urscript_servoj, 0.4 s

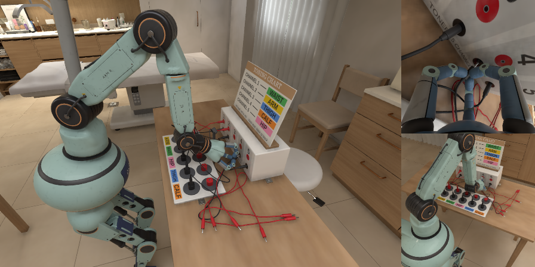R joints 18 39 130 -21 -51 63, 510 -110 31, 80 1 -60, 32 -86 41, 8, tips 0 -10 133, 10 6 130, -11 9 132. Torso joints 272. Base. Camera 232 -704 612, 18 80 -57, 97 -24 -2
servoj([0.3091, 0.6837, 2.2736, -0.3598, -0.8921, 1.1054])
rq_move(241)
set_thumb([0.000, -0.010, 0.133])
set_index([0.010, 0.006, 0.130])
set_middle([-0.011, 0.009, 0.132])
set_torso([0.272])
set_base([0.000, 0.000, 0.0000])

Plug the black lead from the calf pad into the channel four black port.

servoj([0.3033, 0.6914, 2.2898, -0.3363, -0.9627, 1.0959])
rq_move(255)
set_thumb([0.000, -0.005, 0.130])
set_index([0.007, 0.005, 0.129])
set_middle([-0.006, 0.003, 0.128])
